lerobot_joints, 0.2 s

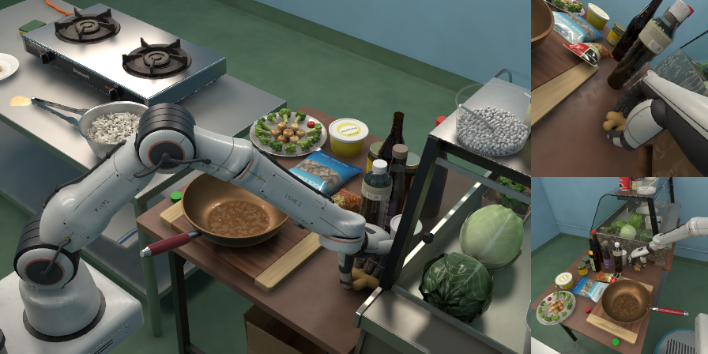R joints 45 38 94 -114 -39 98, 609 -384 33, 2 0 -100, 100 5 2, 47, tips 22 29 177, 31 94 178, 6 100 178, -18 92 173, -39 94 155. Torso joints 431. Camera -419 -940 1236, 60 50 -62, 64 -77 1
{"j1.pos": 45.1, "j2.pos": 38.0, "j3.pos": 93.8, "j4.pos": -113.7, "j5.pos": -38.9, "j6.pos": 97.8, "grip.pos": 34, "thumb_x.pos": 21.9, "thumb_y.pos": 28.9, "thumb_z.pos": 176.5, "index_x.pos": 30.6, "index_y.pos": 94.2, "index_z.pos": 178.3, "middle_x.pos": 5.6, "middle_y.pos": 99.7, "middle_z.pos": 178.2, "ring_x.pos": -17.9, "ring_y.pos": 92.1, "ring_z.pos": 172.8, "little_x.pos": -39.4, "little_y.pos": 94.1, "little_z.pos": 155.5, "t1.pos": 431.0}

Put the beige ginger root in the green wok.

{"j1.pos": 44.9, "j2.pos": 35.9, "j3.pos": 94.0, "j4.pos": -115.7, "j5.pos": -40.1, "j6.pos": 101.0, "grip.pos": 23, "thumb_x.pos": 22.2, "thumb_y.pos": 38.2, "thumb_z.pos": 175.2, "index_x.pos": 30.1, "index_y.pos": 89.1, "index_z.pos": 177.2, "middle_x.pos": 6.2, "middle_y.pos": 94.5, "middle_z.pos": 176.9, "ring_x.pos": -17.9, "ring_y.pos": 90.7, "ring_z.pos": 172.6, "little_x.pos": -39.2, "little_y.pos": 94.4, "little_z.pos": 155.5, "t1.pos": 431.1}
